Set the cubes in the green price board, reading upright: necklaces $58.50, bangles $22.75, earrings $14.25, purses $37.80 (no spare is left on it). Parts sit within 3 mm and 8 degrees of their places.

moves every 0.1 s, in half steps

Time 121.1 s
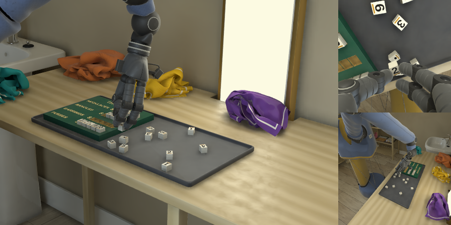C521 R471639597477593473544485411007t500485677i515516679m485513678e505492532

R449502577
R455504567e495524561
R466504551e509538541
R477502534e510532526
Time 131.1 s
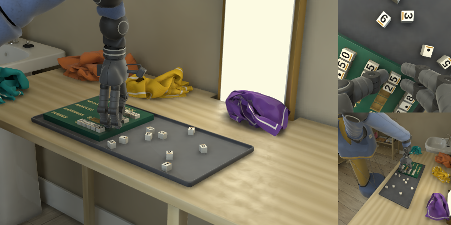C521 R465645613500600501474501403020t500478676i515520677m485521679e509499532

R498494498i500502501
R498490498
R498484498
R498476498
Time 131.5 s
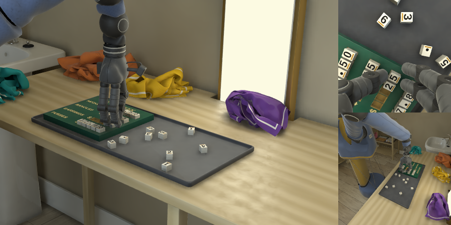C521 R466644613500600501474501403021t500477676i515521678m485521679e509498531

R497478476496488511500e519516457
R495490433492468528500e544548410
R497502402488454539500e550564393
R497508396485450542500
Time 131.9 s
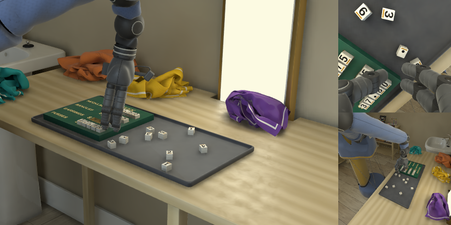C521 R465642598479598492500492400021t500477676i515521678m485521679e516505515

R495510413483456536500
R494504452490474521500
hold
hold
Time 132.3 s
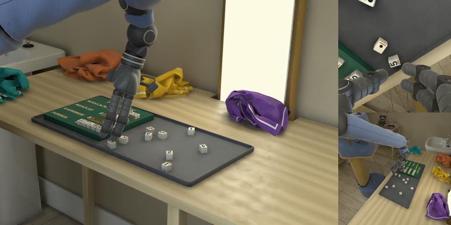C521 R464643589469593483517488402021t500477676i515521678m485521679e518510509

R500498498498500500500
hold
hold
hold
R496504499t500498500i500502500m500502499
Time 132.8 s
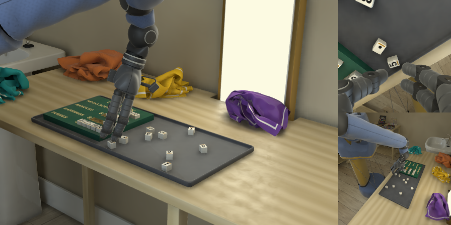C521 R464643589468593482517487402021t500477676i515521678m485521679e518509510

R496512499500500498500
R498516498m500502500
R498516498
R498514498
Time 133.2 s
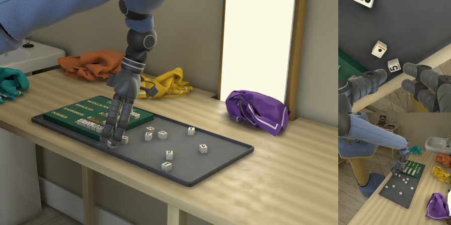C521 R464647589469593482517486402025t500475676i515523678m485523678e518510512

R498508498
R498502498
hold
hold
Rt500504500i500495500m500495500
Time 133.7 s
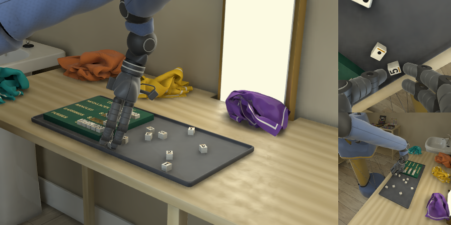C521 R464648588469593482517487402025t500475676i515523678m485524678e519511512

Rt500505500
Ri500495500m500494500
Rt500505500i500494500m500494500
Rt500501500i500499500m500499500
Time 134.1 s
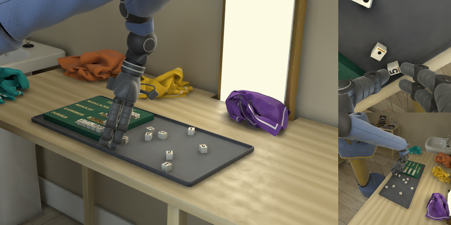C521 R464648588469593482517487402015t500480677i515518678m485517678e519511512

Rt500502499i500498499m500499499
hold
R498494500t500503499i500496499m500498499
R498490500
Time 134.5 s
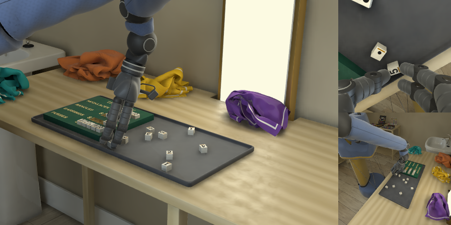C521 R464648589469593482517487402013t500481676i515518678m485516677e518511512

R498480498
R496472501500502500500
R496466519500512500500
R497464542500528500500
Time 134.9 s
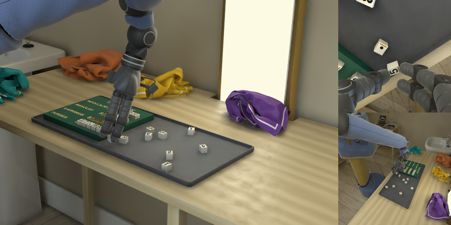C521 R464643590468593483513487402012t500481676i515517678m485515677e518509511

R499472568500544500500
R499482588500558500500
R497490605500570500500
R496494612502576500500e515538519
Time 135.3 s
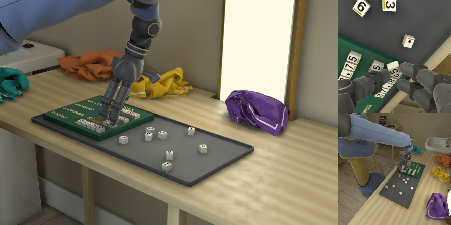C521 R464639606465593494480486403012t500481676i515517678m485515677e519512514

R497496615502578500500
R496500613504576501500
R494502602504568499500
R495502587504560499500
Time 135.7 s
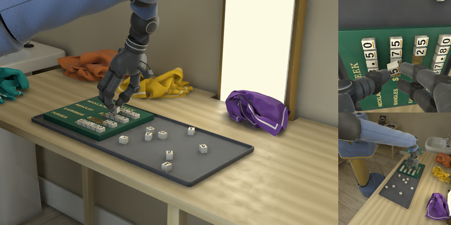C521 R463640634468594515427486433012t500481676i515517678m485515677e519515522

R496502566504546499500
R496502546502532500500
R497500523502518500500
hold
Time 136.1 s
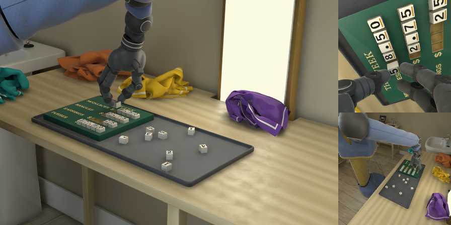C521 R463641645473594523413487453012t500481676i515517678m485515677e518515529

R498498498
hold
R498498498502500500500
R498502498
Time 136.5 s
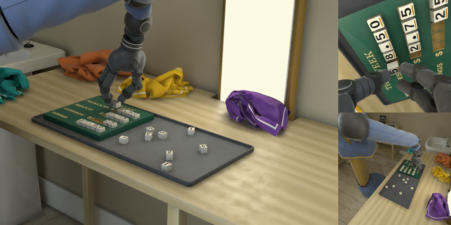C521 R463641645473593524413487453012t500481676i515517678m485515677e518516528

R498508498502502502500
R498512498
R498510498e505516503
R498506498e503512503
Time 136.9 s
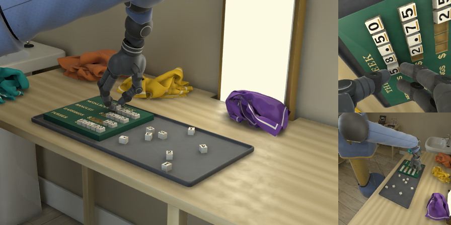C521 R463643645473593525412487454012t500481676i515517678m485515677e519518528

R498502498e502510502
R496500499e501508504
Re501506504
hold
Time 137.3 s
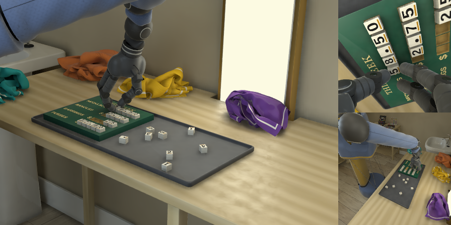C521 R463644645473593525412487454012t500481676i515517678m485515677e519518528

hold
Rt500502500i500497499
Rt500501500i500499500
Rt500499500i500501500m500501500
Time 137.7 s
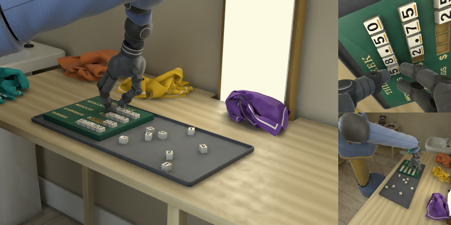C521 R463644645473593525412487454012t500481677i515517679m485515677e519518528

Rt500498500i500502500m500503500
Rt500496500i500504500m500504500
hold
Rt500498500m500503501
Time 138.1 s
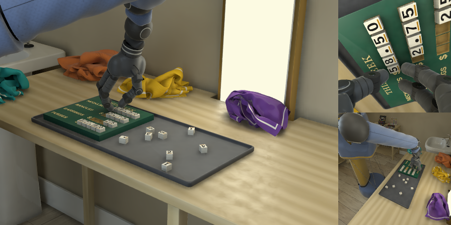C521 R463644645473593525412487454019t500478677i515521679m485518677e519518528

Rm500503501
R500496498
R498492498i500500499
R498486498
R498478498m500501500
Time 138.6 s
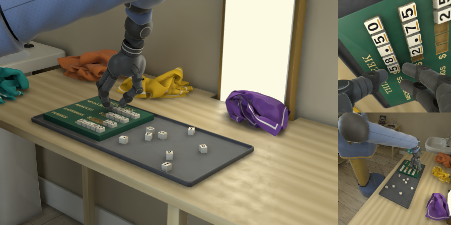C521 R463643645473593525412487454021t500477677i515521678m485521678e519518528

R497474497498500498500
R500480480495506497500
R503490460494510493500
R508496435490516492500
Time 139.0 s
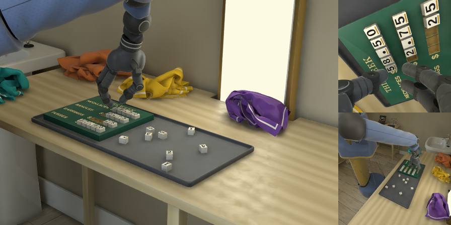C521 R463640641476594524410488458022t500477677i515522678m485521678e519516524

R512496417487524488500e507502457
R514496405483528487500e507502456
R516498396480528486500e503496460
R515500394479528486500e501494467
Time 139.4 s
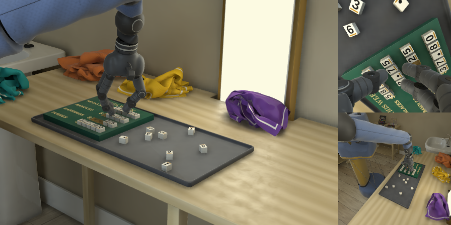C521 R468640621488598517403492477022t500477677i515522678m485522678e520515514

R516504396479530486500
R516508406479526488500
R513510419482522492500
R508512437485518495500
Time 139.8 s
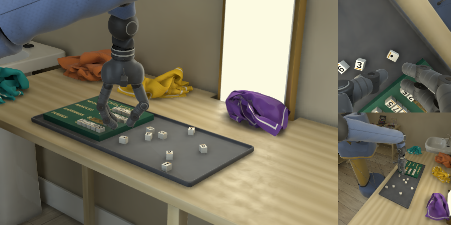C521 R472642600498600505400498497022t500477677i515522678m485522678e521515507

R505510456489512496500
R503506475491506498500
R498500492496502499500
hold
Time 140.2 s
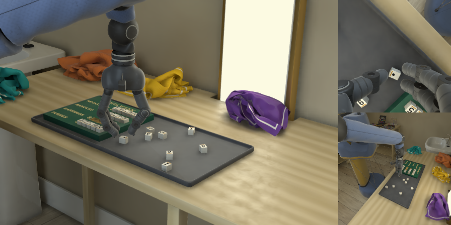C521 R473644594499600500400499502022t500477677i515522678m485522678e521515507

hold
R500504498t500498500i500502500m500502500
R500512500
R498516500
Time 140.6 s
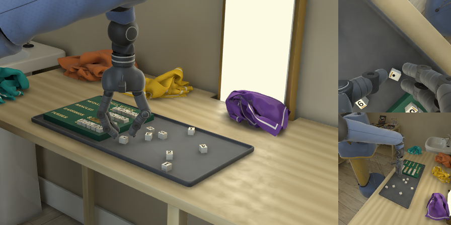C521 R473645594500600500400500502023t500476677i515522678m485522678e521515508

R496516499
R498514498
R498508498
R498502498
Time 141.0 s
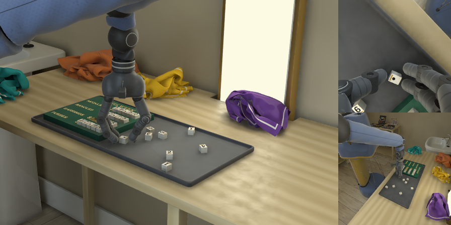C521 R473649594500600500400500502025t500475677i515523678m485523678e521516510

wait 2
Rt500504500i500496500m500496500
Rt500505500m500495500
Rt500505500i500495500m500495500
Rt500505500i500495500m500495500
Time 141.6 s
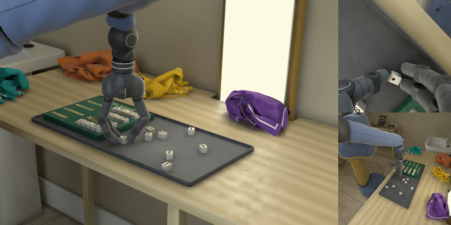C521 R473649594500600500400500502018t500479677i515520678m485520678e521516509

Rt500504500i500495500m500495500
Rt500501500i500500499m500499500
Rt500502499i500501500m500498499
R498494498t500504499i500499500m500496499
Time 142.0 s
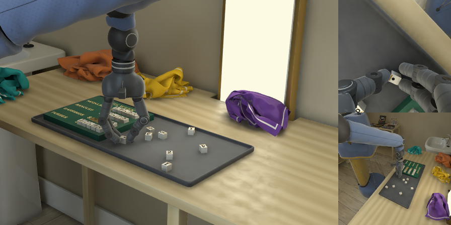C521 R473649594500600500400500502014t500481677i515517677m485518679e521516509

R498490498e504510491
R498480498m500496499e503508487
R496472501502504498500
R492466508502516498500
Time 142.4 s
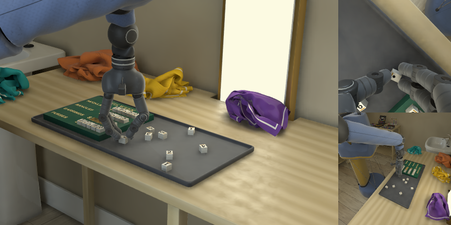C521 R473646594500600500400500504009t500484677i515515678m485516678e521516508

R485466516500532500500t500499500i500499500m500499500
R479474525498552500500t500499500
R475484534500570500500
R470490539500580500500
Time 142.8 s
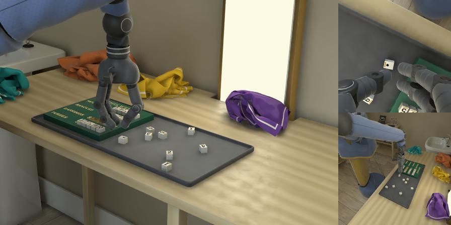C521 R469641600501600500408501539008t500484676i515515678m485515678e518510514

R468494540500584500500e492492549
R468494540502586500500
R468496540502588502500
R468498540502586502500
